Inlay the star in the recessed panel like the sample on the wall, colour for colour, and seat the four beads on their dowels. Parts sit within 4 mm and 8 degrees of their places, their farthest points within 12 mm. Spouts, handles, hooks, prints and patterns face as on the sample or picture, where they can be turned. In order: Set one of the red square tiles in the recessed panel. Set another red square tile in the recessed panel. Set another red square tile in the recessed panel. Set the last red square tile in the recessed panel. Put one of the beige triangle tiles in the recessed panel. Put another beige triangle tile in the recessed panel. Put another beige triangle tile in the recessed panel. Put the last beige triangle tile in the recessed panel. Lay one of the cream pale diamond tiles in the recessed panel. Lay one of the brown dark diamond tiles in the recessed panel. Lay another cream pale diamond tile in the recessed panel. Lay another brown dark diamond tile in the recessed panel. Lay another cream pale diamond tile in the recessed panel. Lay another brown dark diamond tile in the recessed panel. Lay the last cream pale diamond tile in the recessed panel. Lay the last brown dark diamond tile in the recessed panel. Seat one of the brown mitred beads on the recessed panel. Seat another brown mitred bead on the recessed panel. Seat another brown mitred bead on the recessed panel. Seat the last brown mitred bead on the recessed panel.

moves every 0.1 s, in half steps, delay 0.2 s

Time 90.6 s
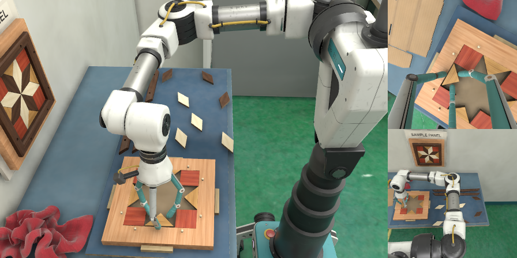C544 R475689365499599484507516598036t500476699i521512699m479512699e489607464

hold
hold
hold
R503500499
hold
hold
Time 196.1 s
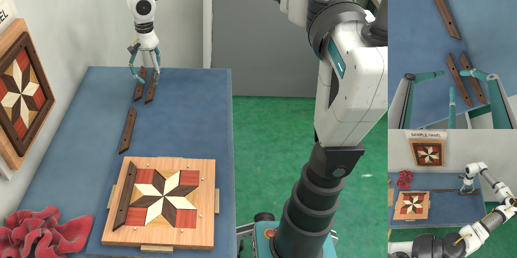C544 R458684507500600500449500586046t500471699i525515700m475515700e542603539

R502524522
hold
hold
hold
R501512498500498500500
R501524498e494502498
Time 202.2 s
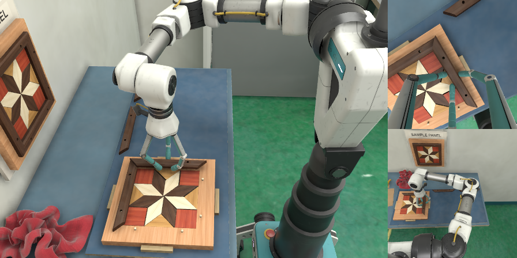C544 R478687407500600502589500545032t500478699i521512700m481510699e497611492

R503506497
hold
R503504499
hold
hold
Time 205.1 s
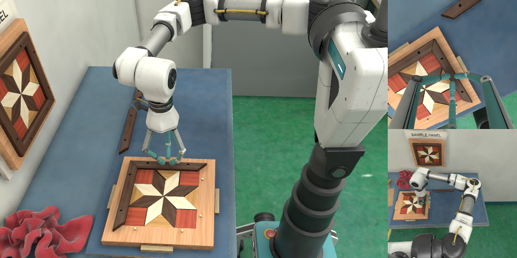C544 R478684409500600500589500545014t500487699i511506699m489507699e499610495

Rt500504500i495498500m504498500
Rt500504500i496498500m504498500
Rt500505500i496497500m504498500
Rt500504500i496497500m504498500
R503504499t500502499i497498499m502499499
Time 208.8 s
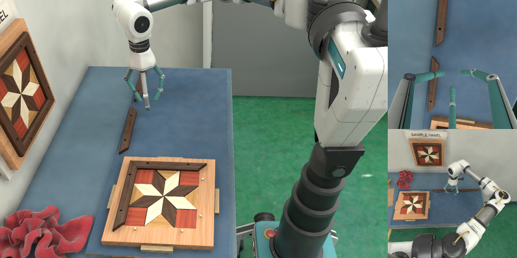C544 R458680473500600499591500458047t500470700i526515700m474515700e526606529

R458500638502554501500
R458506638502554501500
R458516636502554501500
R465532619502550501500
R472548594502542501500
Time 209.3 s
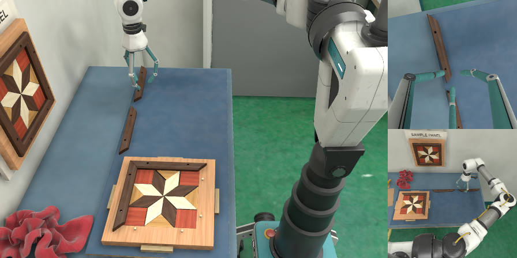C544 R448682504501600500567499426047t500470700i526515700m474515700e532605533

R483550562502530501500
R492534531501518503500
R498514512
hold
hold
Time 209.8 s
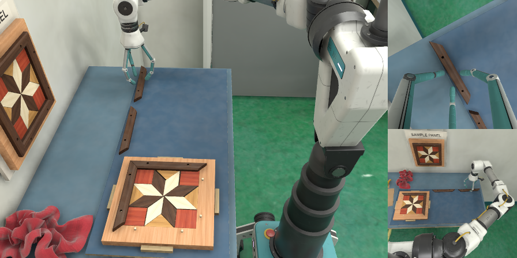C544 R444689517500600500550500414047t500470700i526515700m474515700e531607533

hold
R501512496
R501524496
R501528496501500498500
R501520498
hold
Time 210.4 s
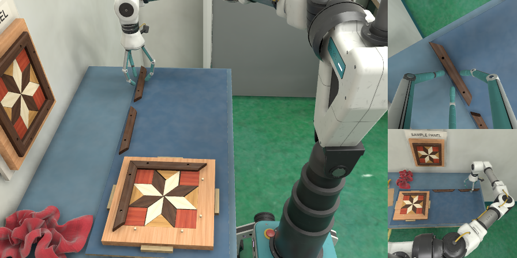C544 R444692517500600500550500413047t500470700i526515700m474515700e531609532

R503502497
hold
Rt500506500i494497500m505497500
Rt500512500i490494500m510495500
Rt500503499i495497499m505498499
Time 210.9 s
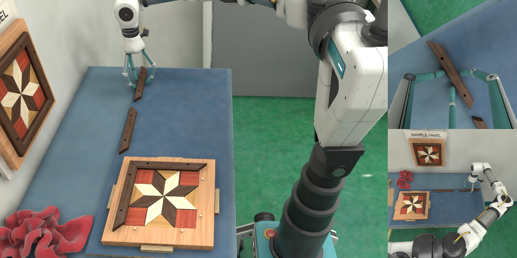C544 R444694517500600500550500413046t500471700i525515700m474514700e531609532

Rt500502499i495497499m504498499
Ri496497498m502499499
Rt500505499i494496498m504499499
Ri494496499
Rt500503500
hold
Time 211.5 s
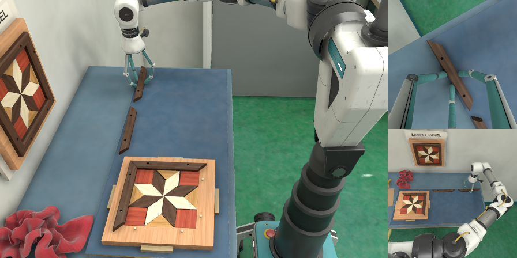C544 R444694517501600500550500413032t500479699i521512699m481511699e531609532

Rm504499500
R501496498
R501482498
R503464497499498502500
R507442488499490502500
R514430475500480500500i494495498m504501499
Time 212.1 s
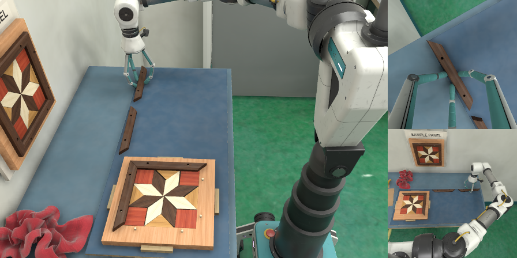C544 R444693517501600500550500413032t500478699i521512700m481510700e531609532

R521434457500468500500
R528446438500458500500
R533464425500450500500t500503499i493497498m503498499
R538478418500448500500
R539490416500448500500
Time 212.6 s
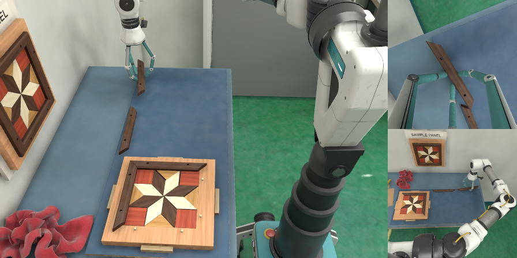C544 R446682511500600500565500424032t500478700i521512700m482511699e533605534

R537494416500448500500
R539496416501448498500e498494499
R539496416501448498500i494495498m505500499e493498495
R539498416498448499500e491498495
R539498416498448499500
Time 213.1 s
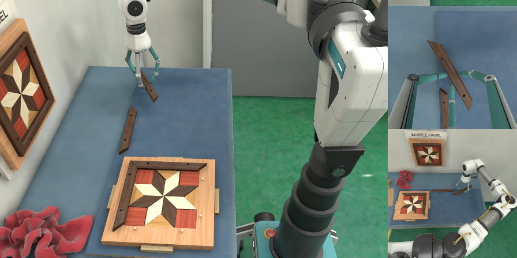C544 R454681494500600501588501452031t500479699i520512700m481510699e533604534

R538498418498448499500
R537496416500448500500
R537496416500448500500
R537498416500448500500
R538498418498448499500
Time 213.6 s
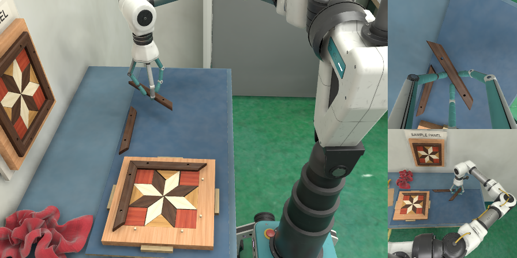C544 R460680480500600500598500483031t500479699i521512700m482510699e532604533

R539498416498448499500
R539498416498448499500
R539498416500448500500
R539498416500448500500
R538498418500448500500
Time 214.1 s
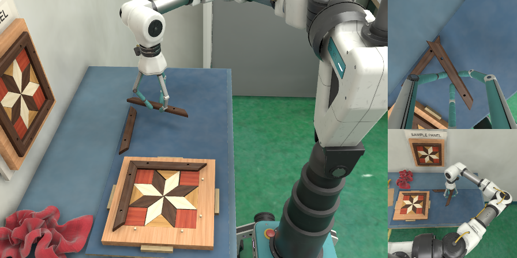C544 R468681462500600500597500523031t500479699i521512700m482510699e526606528

R539498416500448500500
R539498416500448500500e464498467
R537498416500448500500
R536496417500448500500
R536496417500448500500
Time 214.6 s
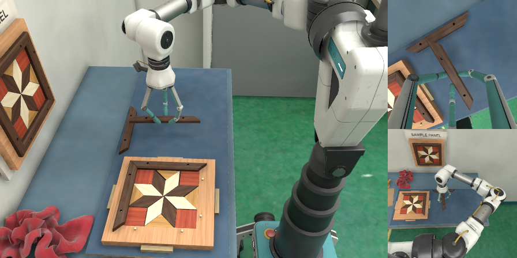C544 R476681445500600500583500556031t500479699i521512700m482510699e518606522

R538498418500448500500
R539498416500448500500
R539498416500448500500i494495498m504501499
R539498416500450500500
R539498416500450500500i493497498m503498499
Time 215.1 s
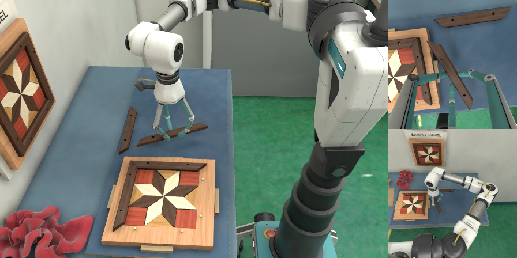C544 R483681429500600500558500582031t500479699i521512700m482510699e509607512

R539498416500448500500
R539498416500448500500
R539498416500448500500
R539498416500448500500i494495498m504500499
R538498418500448500500
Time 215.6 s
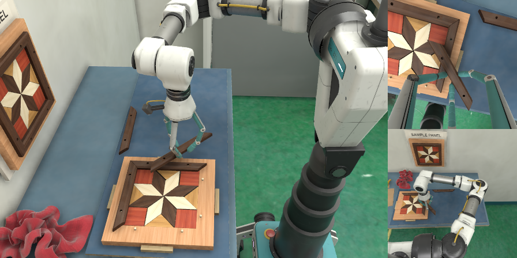C544 R490681412500600500525500597031t500479699i520512700m481509699e500608498

R536498417500448500500
R536498417500448500500
R539500416498448499500
R538504418498448499500
R536510422500450500500
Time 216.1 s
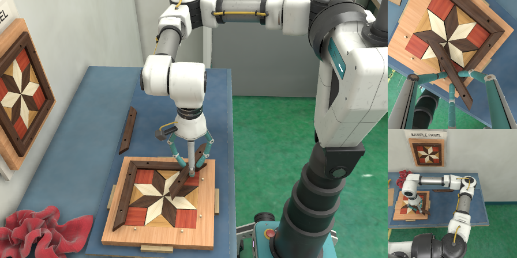C544 R496681398500600500493500600031t500479699i521512700m482509699e495609486

R530520434500454500500m504501499
R524526449500462500500
R514520469500476500500
hold
R504502495
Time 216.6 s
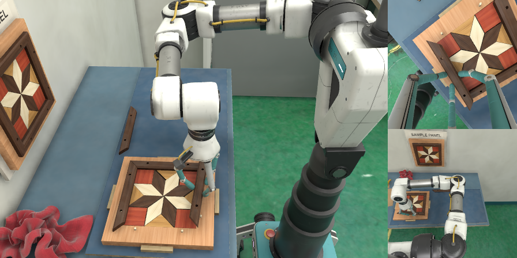C544 R503684383500600500458500591031t500479699i521512700m482510699e491611470

hold
hold
R503502499
R504506500499498502500
R504508500
R503508499
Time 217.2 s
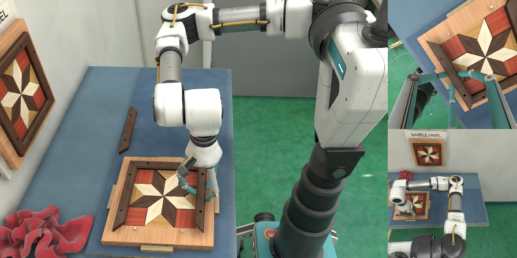C544 R504685382500600500455500589031t500479699i521512700m482510699e491611469

R501506498
R501506498
R501506498
R501508498
hold
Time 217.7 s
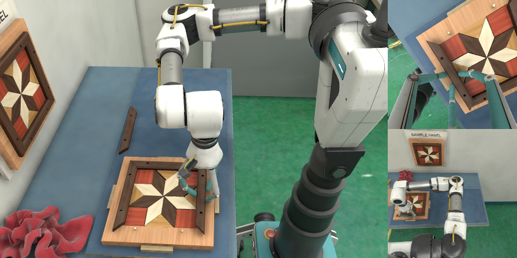C544 R504687382499600500454500589031t500479699i521512700m482510699e491612470

hold
hold
hold
Rt500502500i495497499m503500500
Rt500501500i498499500m501500500
Rt500499500i501500500m499500500
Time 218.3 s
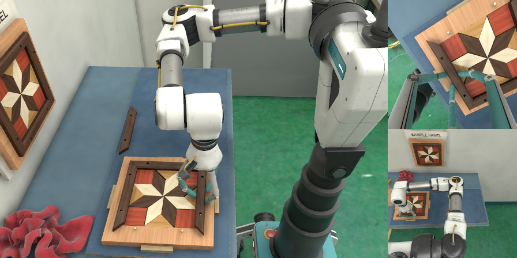C544 R504688382499600500455500589033t500478699i523513700m481510699e491613470

Ri501500500m499501500
Rt500498500i501501500m498501500
Rt500497500i502501500m498502500
Rt500497500m498502500
Rt500498500i500500499m498502500
R503496499t500498500m498501500
R503480499
R501466498t500503500i498499500m502499500
R494466498t500505500i496498500m504498500
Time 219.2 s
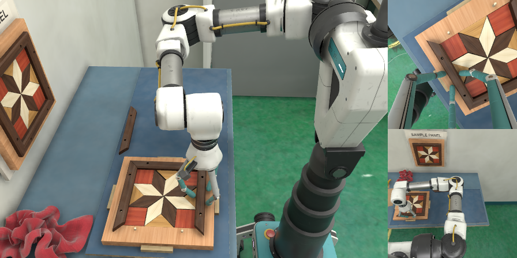C544 R504688382499600500454500589040t500474699i523513699m478513699e491612470

R491478496501502498500
R491492496t500501500i499500500m501500500
Rt500507498i492495498m508495498
Rt500501500i499499500m501500500
Rt500504499i494497498m506497498
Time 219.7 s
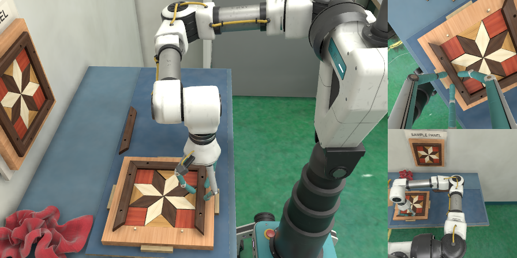C544 R502684382500600500455500589031t500479699i520511699m481511699e491610470

R503498499t500516495i481489493m519489493
Rt500503501i498499501m502499501
Rt500498503i503502504m497501504
Rt500498503i503502504m497502504
Rt500504501i497499501m502499501
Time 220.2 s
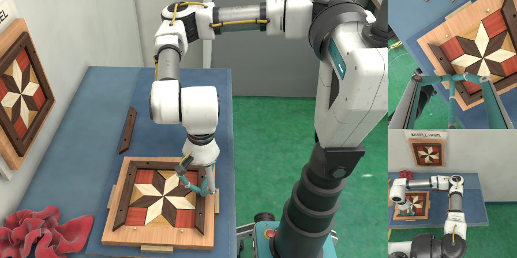C544 R502684382500600500455500589008t500488698i509505697m492505697e491610470

Rt500505500i495497500m504498500
Rt500505500i495497500m505498500
Rt500506500i495497500m504498500
Rt500505500i496497500m504497500
Rt500514494i482490492m517490492
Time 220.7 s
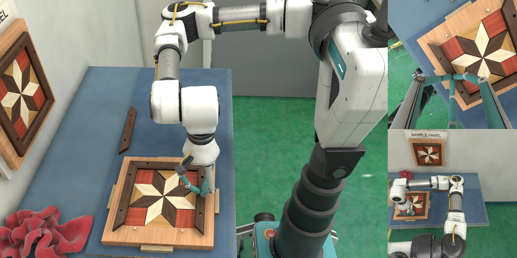C544 R502684382500600500455500589002t500492700i507504700m494504700e491610470

R501504498t500508496i489494495m511493495
R501512498t500505498i493496497m507496497
R501518498
R503520499
R503518499
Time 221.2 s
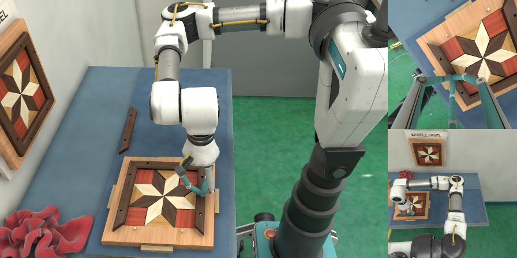C544 R502685382500600500455500589000t500495699i505503700m495503700e491611470

R503522499
R503526499t500519493i477486489m523486489
R503530499t500532484i461477476m539477476
R503530499t500538479i453472468m547472468
R503530499
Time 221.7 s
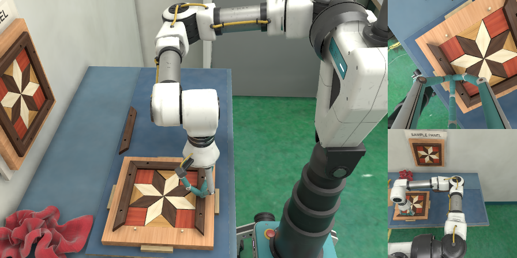C544 R502686382500600499455500589000t500496699i504503699m496503699e491611470

Rm546473469
hold
hold
R504494500
R501464503t500535481i455473470m545473470e497474507
R493458512t500522488i469481481m531481481
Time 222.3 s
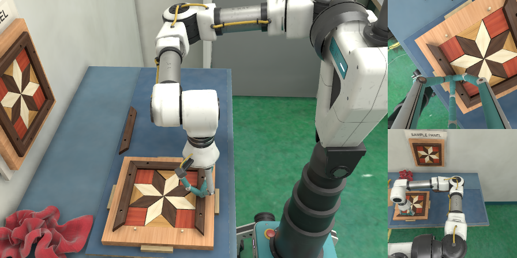C544 R502686382500600500455500590000t500498698i503503698m496503698e491612469

R478460528t500494499i498498496m502498496
R458480559500498500500t500475502i520510501m480510501
R433492586t500475503i522513502m478513502
R417496603t500483502
R412498612
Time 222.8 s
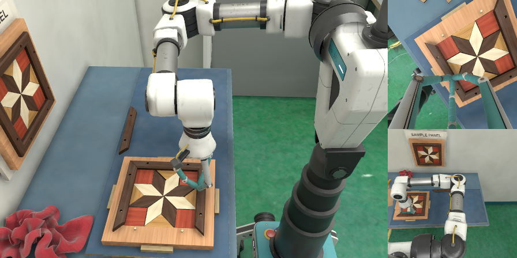C544 R498681387500600500455500589022t500480699i514508698m486508698e492607478

R411498614502498501500
R411498614
R409498613
R409498613
R409498615500498500500
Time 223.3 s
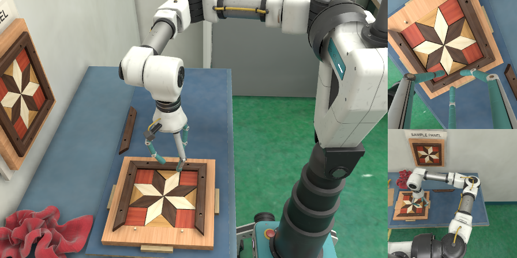C544 R480681410500600500454500589047t500470700i526515700m474515700e500606498

R409498613
R409498613
R409502613
R409512613
R413524608501498503500
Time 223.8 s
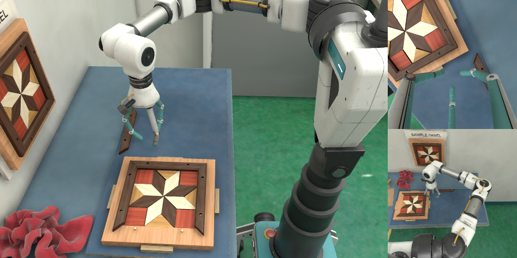C544 R461681433501600500453501588047t500470700i526515700m474515700e507605510

R429542590
R448552568
R470542538
R487524517
hold
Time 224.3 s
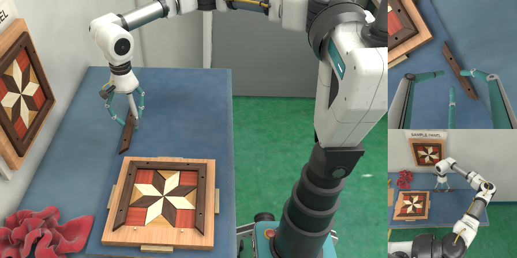C544 R446688452500600500452501588047t500470700i526515700m474515700e510608513

hold
hold
R501512496
R501524496
R501528496
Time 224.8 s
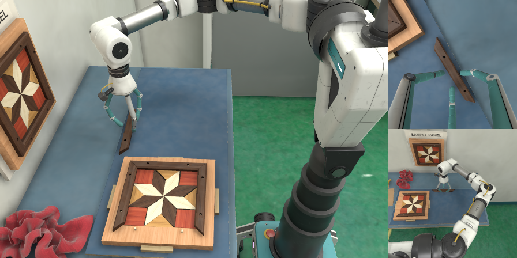C544 R444690453500600500452500588047t500470700i526515700m474515700e510608513

R501520498
hold
hold
R503500499
Rt500506500i495497500m505497500
